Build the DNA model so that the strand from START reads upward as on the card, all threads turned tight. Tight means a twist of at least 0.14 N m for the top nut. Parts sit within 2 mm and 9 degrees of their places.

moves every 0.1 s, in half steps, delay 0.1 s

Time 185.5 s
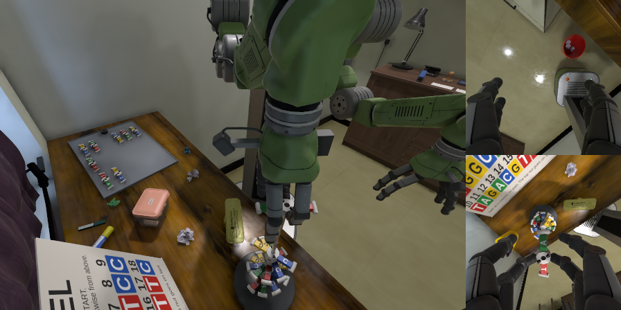C539 R517570301505600500497500600072t518448648i518536650m482517646r482482646e504535373 L617609338500600500404500528126t518574647i518426647m482426647r482574647e595574406

Ri500515499
hold
hold
hold
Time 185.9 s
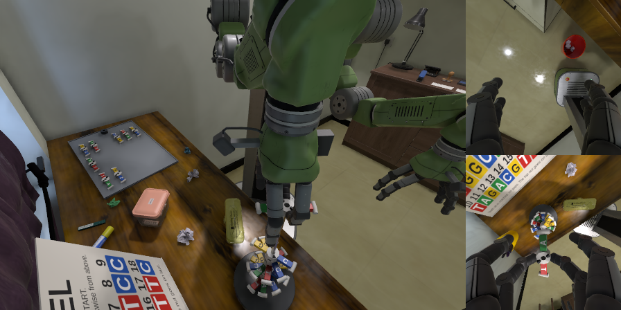C539 R517570301505600500497500600090t518445647i518550649m482517646r482482646e504535373 L617609338500600500404500528126t518574647i518426647m482426647r482574647e595574406

R498506503
R498516503499500497500
R497532505499500490500e489526503
R495546504500500484500e481534505
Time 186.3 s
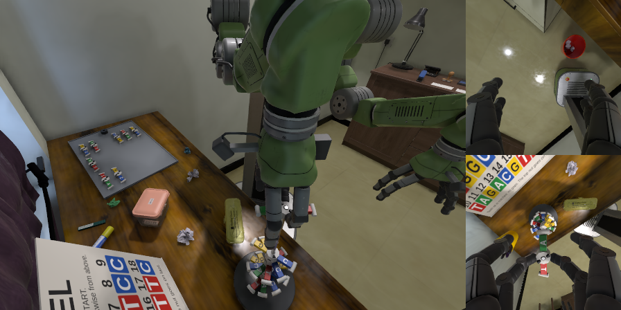C539 R517573300507600500497500600092t518445647i518552649m482517646r482482646e504536373 L618609338500600500404500528126t518574647i518426647m482426647r482574647e595574406

R495562504500502477500e473548507
R495574504500500472500
R493582503500500465500
R495582501499500462500
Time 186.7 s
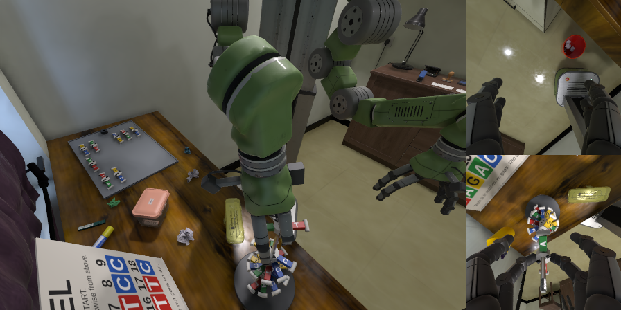C539 R517587301524597501497500600092t518445647i518552649m482517646r482482646e499546374 L617608338500600500404500528126t518574647i518426647m482426647r482574647e595574406

R496574502500500472500
R497562505499500486500
R498548503497502501500
R500536504498500511500
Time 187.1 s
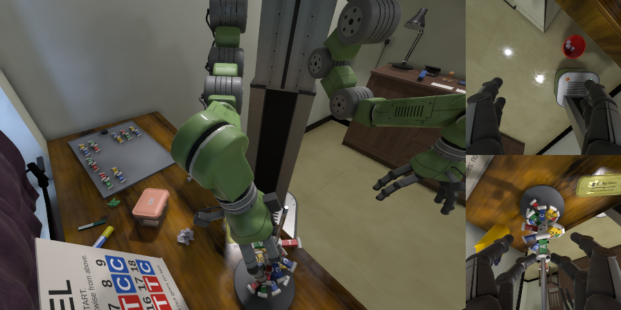C539 R517602301540592502497499600092t518445647i518553649m482517646r482482646e494558376 L617608338500600500404500528126t518574647i518426647m482426647r482574647e595574406

R501522503
R498514503
R498506503
hold
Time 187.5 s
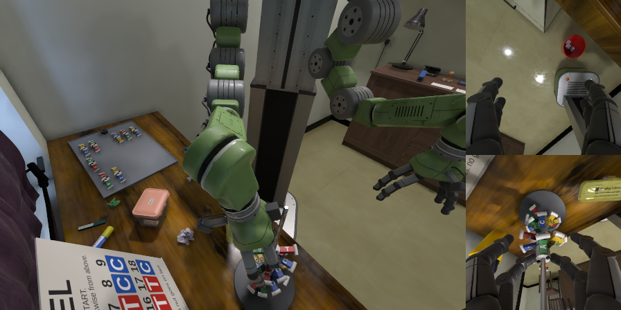C539 R517606301535594501497500600092t518445647i518553649m482517645r482482646e495560376 L618609338500600500404500528126t518574647i518426647m482426647r482574647e595574406

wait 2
Rt500498500i500512498m500508500r500492500
Rm500507499r500493499
Ri500509498
Rm500507500r500493500
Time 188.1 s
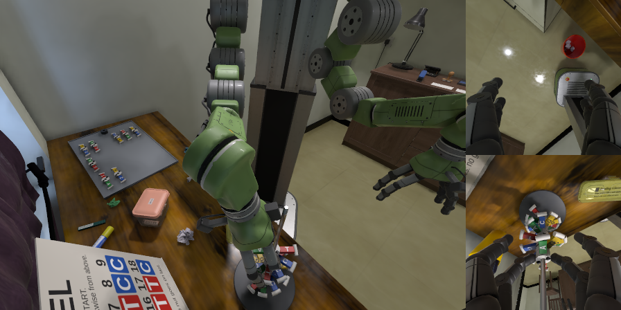C539 R517607301535594501497500600101t518443647i518561648m482521645r482478645e495561377 L617609338500600500404500528126t518574647i518426647m482426647r482574647e595574406

Ri500501499m500504501r500497501
Rm500502502
Rr500501502
Rr500501501
hold
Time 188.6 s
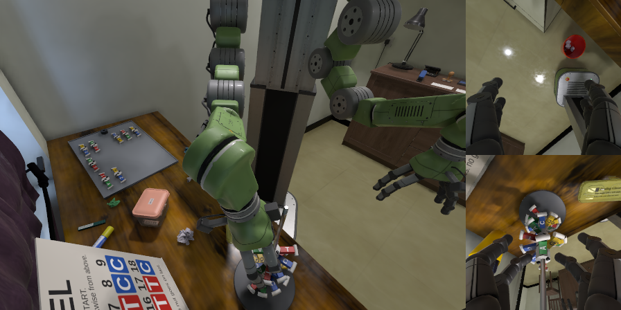C539 R517607301535594501497500600105t518443647i518564647m482527646r482473646e495561377 L617608338500600500404500528126t518574647i518426647m482426647r482574647e595574406

hold
R499486502499502502500t500512500i500494500m500496500r500504500
R496472502500502504500t500517500i500489500
R491460504500500504500t500516500i500488500m500497500
R482454503500498504500t500511499i500488500
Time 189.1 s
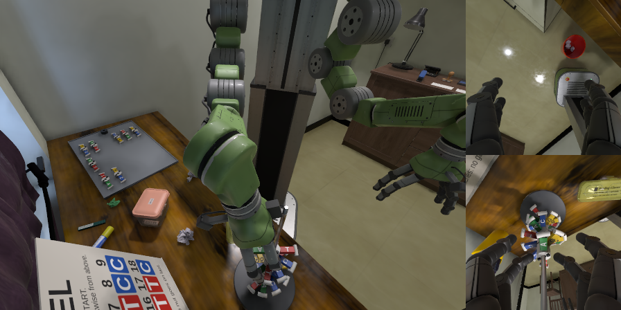C539 R516604301534594501498500600089t518453647i518558647m482524647r482476647e495560376 L617608338500600500404500528126t518574647i518426647m482426647r482574647e595574406

R469456509500500504500t500512500i500488500
R457460516500502504500t500512500i500488500
R448468525502504504500t500512500i500488500
R439472531502506504500t500506500i500488500
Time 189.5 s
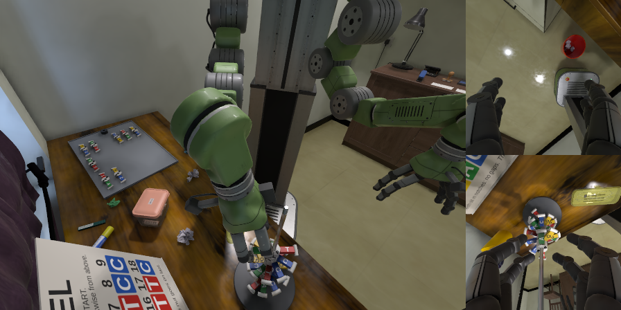C539 R510595302531595500498501600058t518469647i518544647m482523646r482477647e493556377 L618609338500600500404500528126t518574647i518426647m482426647r482574647e595574406

R429478537501506503500t500504500i500488500
R422482544501506503500i500488500e469486535 Le501502498
R416486550502508504500t500503499i500497499m500497499r500503499
R411490556502510504500t500510497i500490497m500487496r500513496
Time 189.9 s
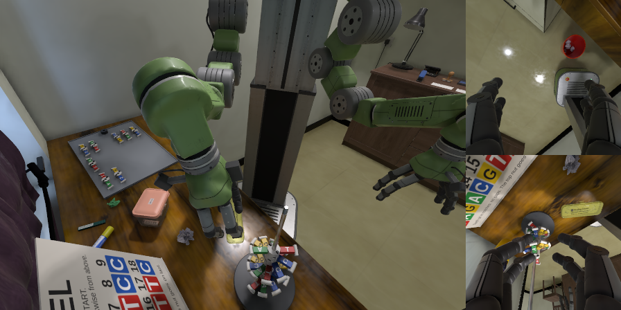C539 R498591308529596499502501600039t518476647i518531647m482523646r482477647e487554383 L617609338500600500404500528126t518574647i518426647m482426647r482574647e595574406

R403498561502510504500t500501500i500495500m500501500r500499500
R401498564501510503500t500497501r500496501
R398502569502512504500m500507502
R393506573502514504500
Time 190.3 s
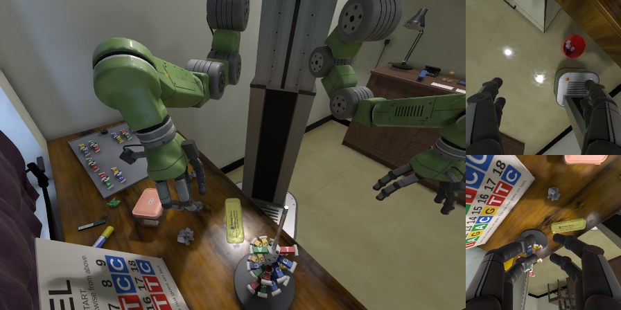C539 R476589321526596496511501599027t518479646i518523646m482520646r482480646e480554393 L617608338500600500404500528126t518574647i518426647m482426647r482574647e595574406

R391510577502512504500
R392514580502512504500
R392516582502514504500
R393518585503516507500
